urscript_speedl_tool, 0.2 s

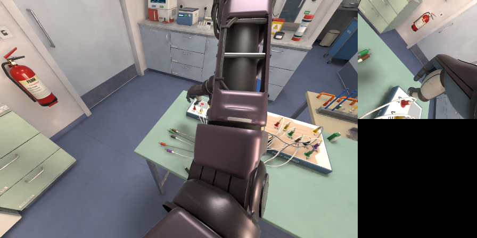R 68 426 500, -2 97 23, -89 -12 43, 8, tips 13 25 104, 13 54 105, 6 37 62, -8 33 55, -18 33 50. Base. Head -56 48. Camera 1413, 0 74 67, 100 0 0

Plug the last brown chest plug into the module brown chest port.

speedl(in_tool([0.105, 0.073, -0.010, -0.34, -0.33, -1.22]), a=5)
rq_move(230)
set_thumb([0.000, 0.000, 0.000])
set_index([0.000, 0.000, 0.000])
set_middle([0.000, 0.000, 0.000])
set_ring([0.000, 0.000, 0.000])
set_little([0.000, 0.000, 0.000])
set_base([0.000, 0.000, 0.00])
set_head([0.00, 0.00])
